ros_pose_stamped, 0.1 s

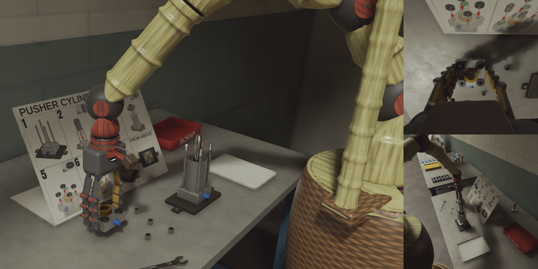R 390 522 50, 0 0 -100, 36 -93 0, 69. Base. Camera -470 909 641, 74 -56 -37, -58 -81 9
pose: {position: {x: 0.3895, y: 0.5220, z: 0.0495}, orientation: {x: 0.983, y: 0.185, z: -0.001, w: 0.002}}
gripper: {position: 0.0692}
base: {forward: 0.0000, left: 0.0000, turn_left: 0.000}

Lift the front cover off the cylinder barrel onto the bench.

pose: {position: {x: 0.3906, y: 0.5209, z: 0.0304}, orientation: {x: 0.983, y: 0.185, z: 0.001, w: -0.001}}
gripper: {position: 0.0610}
base: {forward: 0.0001, left: -0.0001, turn_left: 0.000}
